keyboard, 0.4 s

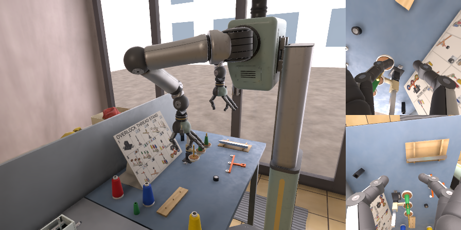R 283 454 1401, 0 100 0, 85 0 -53, 56, tips 0 -38 145, 23 102 129, 0 36 146, -23 103 129. L 22 529 1022, -1 100 0, -99 -1 11, 36, tips 0 28 145, 23 -102 129, 0 -26 146, -23 -102 129. Base. Camera 701, -2 33 94, 100 5 0

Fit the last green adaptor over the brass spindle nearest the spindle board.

R> s1 L> a62 f13 s74 e3
